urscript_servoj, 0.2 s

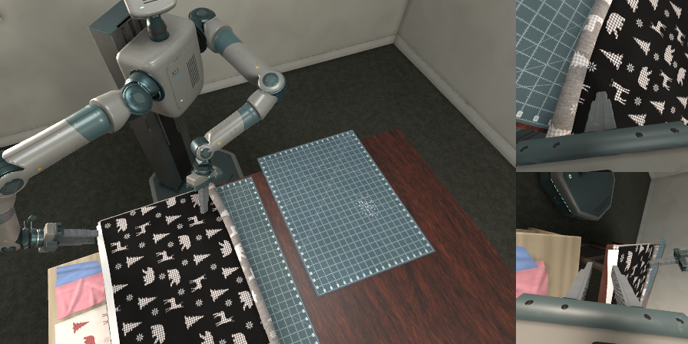R joints 40 108 -146 85 33 75 -92, 11 -626 -7, 56 56 -62, 44 43 79, 42. L joints 85 -21 -107 98 60 -58 120, 351 -354 21, 12 -44 -89, -20 -89 42, 0. Torso joints 628. Camera 821 -802 1177, -25 50 -83, 91 42 -2
servoj([0.6898, 1.8831, -2.5415, 1.4908, 0.5825, 1.3121, -1.6140]) # right
rq_move(171) # right
servoj([1.4778, -0.3579, -1.8653, 1.7188, 1.0465, -1.0136, 2.0924]) # left
rq_move(255) # left
set_torso([0.628])

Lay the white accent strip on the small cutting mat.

servoj([0.6431, 1.8534, -2.5462, 1.4789, 0.6298, 1.3645, -1.6551]) # right
servoj([1.4755, -0.3604, -1.8698, 1.7144, 1.0496, -1.0142, 2.0899]) # left
rq_move(254) # left
set_torso([0.626])
